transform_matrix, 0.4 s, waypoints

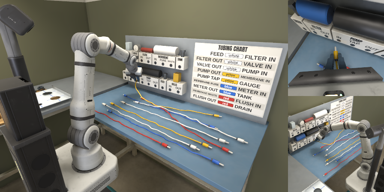R 615 179 132, 54 27 -79, 44 -90 0, 13. Camera -255 -664 531, 68 61 -40, 66 -75 -2
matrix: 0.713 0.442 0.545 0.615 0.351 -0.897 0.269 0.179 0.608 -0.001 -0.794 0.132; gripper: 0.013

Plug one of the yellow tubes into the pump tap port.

matrix: 0.792 0.112 0.601 0.622 0.083 -0.994 0.075 0.142 0.605 -0.009 -0.796 0.107; gripper: 0.000
